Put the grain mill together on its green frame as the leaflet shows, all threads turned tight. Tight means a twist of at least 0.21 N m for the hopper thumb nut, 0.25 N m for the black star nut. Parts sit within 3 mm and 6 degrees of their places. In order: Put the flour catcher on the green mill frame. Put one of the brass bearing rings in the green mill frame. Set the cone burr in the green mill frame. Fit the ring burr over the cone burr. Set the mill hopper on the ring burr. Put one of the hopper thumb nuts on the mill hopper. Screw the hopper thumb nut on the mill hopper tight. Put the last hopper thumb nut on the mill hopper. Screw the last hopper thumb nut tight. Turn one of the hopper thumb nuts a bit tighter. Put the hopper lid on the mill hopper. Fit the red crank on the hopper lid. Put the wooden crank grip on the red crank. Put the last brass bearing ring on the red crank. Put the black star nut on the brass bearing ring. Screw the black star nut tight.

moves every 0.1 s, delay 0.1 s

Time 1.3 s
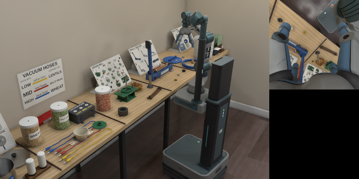C526 R615714911500600500430500429160t500407658i593500658m500593658r407500658e652687862

hold
R500497500
R500490500e500491500
R500484500e501483499
R500483500e501480499
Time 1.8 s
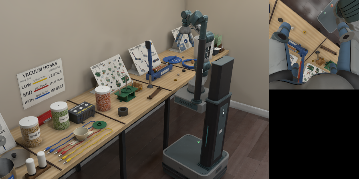C526 R614710911500600500430500429160t500407658i593500658m500593658r407500658e652683863

R500489500e501487499
hold
hold
hold
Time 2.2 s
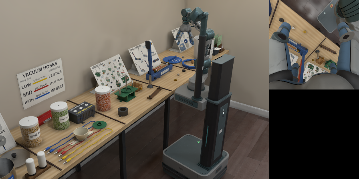C526 R615708911500600500430500429160t500407658i593500658m500593658r407500658e653680862

hold
R488508495t500504500i496500500m500496500r504500500
R475517490t500505500i495500500m500495500r505500500
R465525485t500505500
R462529484t500504500i496500500m500496500r504500500
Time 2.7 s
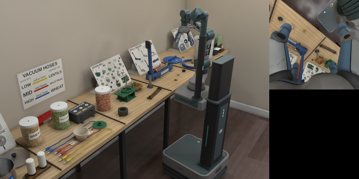C526 R608712908500600500430500429159t500411658i589500658m500589658r411500658e652680862

R461531483i498500500m500498500r502500500
R459531483t500507502i489500503m500489503r511500503
R459531482t500502500i498500500m500498500r502500500
R460532482t500508502i488500503m500488503r512500503
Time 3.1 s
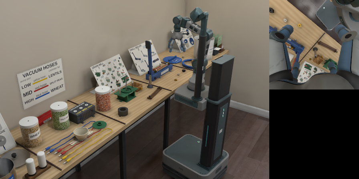C526 R591725901501600500430501429147t500417659i583500659m500583659r417500659e649680865

R460532483t500498499i503500498m500503498r497500498
R460532483t500505501i492500501m500492501r508500501
R459532483t500496498i506500498m500506498r494500498
R460531482
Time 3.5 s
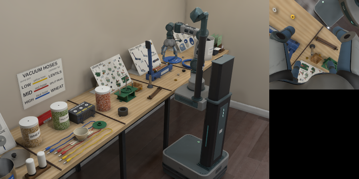C526 R574739894501600500430500429140t500420659i579500659m500579659r421500659e640680869

R460531483500501501500i506500498m500506498r494500498
R459531484500504501500
R458532486500508501500
R458532488500512501500
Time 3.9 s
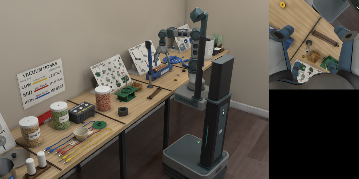C526 R557752886501600500427501432149t500416657i584500658m500584658r416500658e625680871

R457531490500517501500
R456530492500520501500
R456531492500522501500
R457531493500523501500
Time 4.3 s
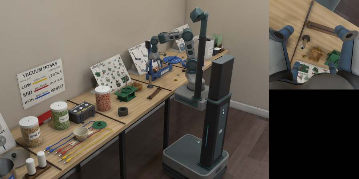C526 R539766882501600500412501452149t500416657i584500657m500584657r416500657e606683872

R457531493500523501500e454516501
R457530493500522501500e456519501
R462527494500518501500e461517499
R470521496500514501500
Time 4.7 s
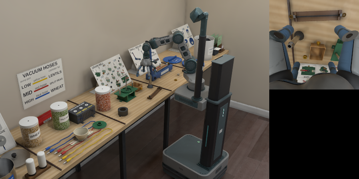C526 R522779879501600500402501482149t500416657i584500657m500584657r416500657e587690872

R482511498500508501500
R494503500
hold
hold
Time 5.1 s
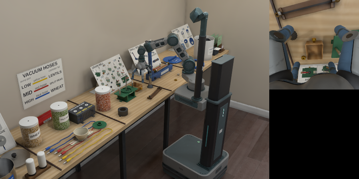C526 R515783878500600500400500492149t500416657i584500657m500584657r416500657e582692872

hold
R499515501500499500500
R498532502500498500500
R497541503500497500500
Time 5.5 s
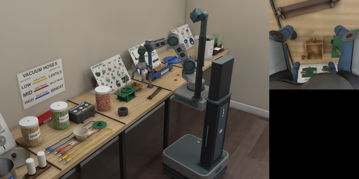C526 R515787878500600500400500491149t500416657i584500657m500584657r416500657e580694872

R498541503500497501500
R499538502
R500534501
R499525500
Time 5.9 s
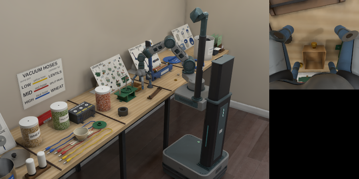C526 R514804879500600500401500488149t500416657i584500657m500584657r416500657e573699873

R500517500
R500508500
hold
hold
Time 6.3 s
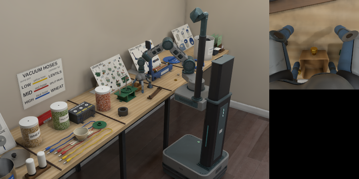C526 R514810879500600500401500488149t500416657i584500657m500584657r416500657e572701873

Rt500507500i494500500m500494500r506500500
Rt500513500i488500500m500488500r512500500
Rt500512500i488500500m500488500r512500500
Rt500512500i488500500m500488500r512500500
Rt500511500i488500500m500488500r505500500
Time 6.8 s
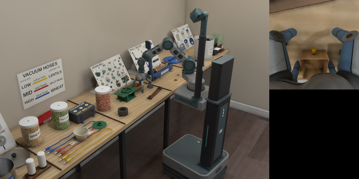C526 R514810879500600500401500488127t500428657i573500657m500574657r426500657e572701873

Rt500505500i495500500m500501500r499500500
Rt500504500i495500500
Rt500503500i496500500m500494501r507500501
Rt500511500i484500500m500480501r521500501
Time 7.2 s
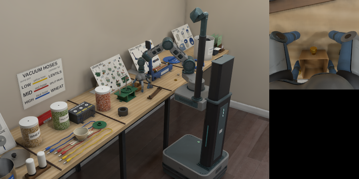C526 R514810879500600500401500488118t500436657i565500658m500574657r425500657e572701873

Rt500520498i470500497m500465498r535500499
Rt500523496i464500493m500457494r543500495
Rt500491501i510500500m500491500r510500500
Ri523500502m500490500r512500500
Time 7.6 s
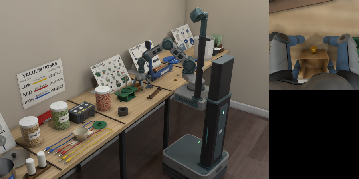C526 R514810879499600500401499488093t500458655i535500654m500570658r428500658e572701873

Rt500482502m500489500r514500500
Rm500486500r516500500
Rm500484500r518500500
Rm500482499r519500499
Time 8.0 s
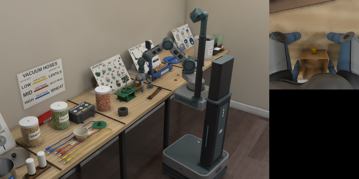C526 R514810879500600500401500488115t500438658i562500658m500572657r428500657e572701873

Rm500480499r521500499
Rm500478499r522500499
Rm500477499r524500499
Rm500475499r525500499
Rm500473499r527500498
Rm500472499r528500498
Rm500470498r530500498
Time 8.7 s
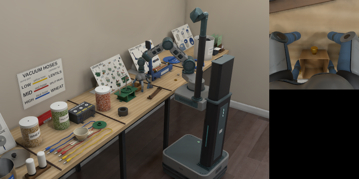C526 R514810879500600500401500488114t500438658i562500658m500571657r430500657e572701873

Rm500468498r531500498
Rm500467498r533500497
Rm500465497r534500497
Rm500463497r535500497
Rm500462496r537500496
Rm500460496r538500496
Rm500459495r540500495
Rm500457495r541500495
Rm500456494r543500494
Rm500455494r544500494
Rm500453493r545500493
Rm500452493r547500493
Rm500451492r548500492
Rm500450492r549500492
Rm500449491r550500492
Rm500448491r551500491
Rr552500491
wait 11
R500490500
R500478500
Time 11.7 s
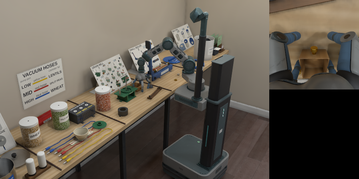C526 R514810879500600500401500488113t500438658i562500658m500570657r430500657e572701873

R500465500
R500456499
R499447497
R499442494
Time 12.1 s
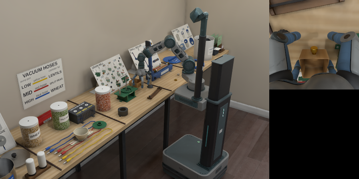C526 R514794879499600500401499488114t500438658i562500658m500570657r430500657e579694872

R496443483e513488492
R493447471500499499500e507491488
R491453461e500493484
R489458455e495495482
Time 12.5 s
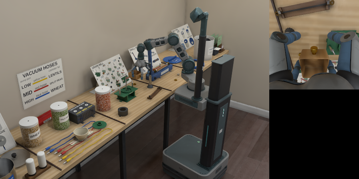C526 R512771870500600500401500488114t500438658i562500658m500570657r430500657e583689867

R488461452
R488461452
R488461452500499500500
R488462453
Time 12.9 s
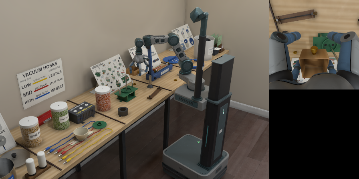C526 R507754850500600500401500487114t500438658i562500658m500570657r430500657e578688859

R489463454
R490468457
R493487469
R496506483
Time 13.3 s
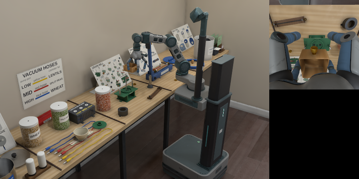C526 R503740831500600500401500487114t500438658i562500658m500570657r430500657e571689850

R498510494
hold
hold
hold
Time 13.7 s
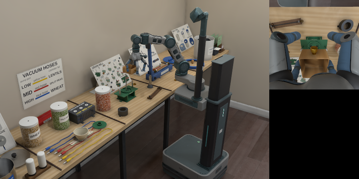C526 R502742828500600500401500487114t500438658i562500658m500570657r430500657e570689849

hold
hold
R508509494
R517518488499500499500e515489501
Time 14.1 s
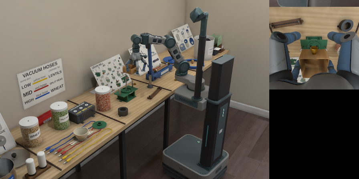C526 R502743828500600500401500487114t500438658i562500658m500570657r430500657e572689849

R524529484498500499500
R524540482498500499500
R521549486
R515554490499500500500
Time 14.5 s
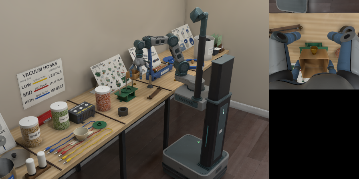C526 R512757822501600498401501487114t500438658i562500658m500570657r430500657e578686849

R510557493
R508558494
R506558496
R503557499
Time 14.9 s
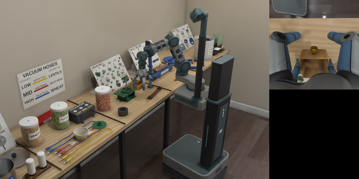C526 R516782818502600497401501487114t500438658i562500658m500570657r430500657e574689847

R500550500
R499539501
R497529502
R496522503
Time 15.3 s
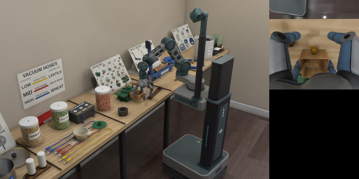C526 R516801818502600497401502486114t500438658i562500658m500570657r430500657e567694844

R497513503
R499505501
hold
hold
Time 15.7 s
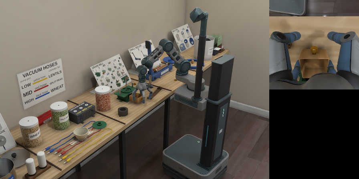C526 R515806819502600497401501487114t500438658i562500658m500570657r430500657e565695844

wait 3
R500499500
hold
hold
R500499500
R499499501
R497499502
R496500504
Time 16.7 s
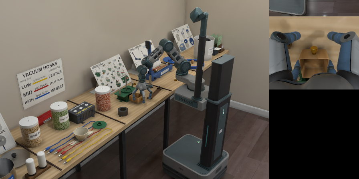C526 R515806819501600497401501487114t500438658i562500658m500570657r430500657e565695844

R495500504
R495500504
R496500503
R496500503
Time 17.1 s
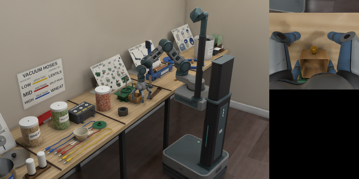C526 R513806821501600497401501487114t500438658i562500658m500570657r430500657e564696844

R496500504
R496500504
R495500504
R495500503
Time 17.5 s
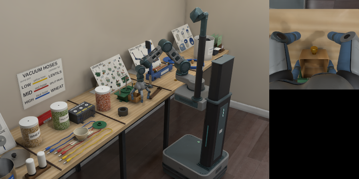C526 R511806823502600497401501487114t500438658i562500658m500570657r430500657e563697845

R495500503
R496499503
R496499504
R495500504
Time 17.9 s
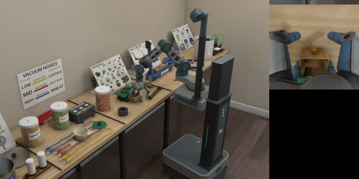C526 R509806824502600497401501487114t500438658i562500658m500570657r430500657e562697845

R495500504
R496500503
R496499503
R495499504
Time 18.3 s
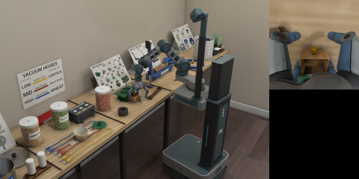C526 R507807825502600497401501487114t500438658i562500658m500570657r430500657e560698846

R495499504500500500500
R496500504
R496500503
R497500503
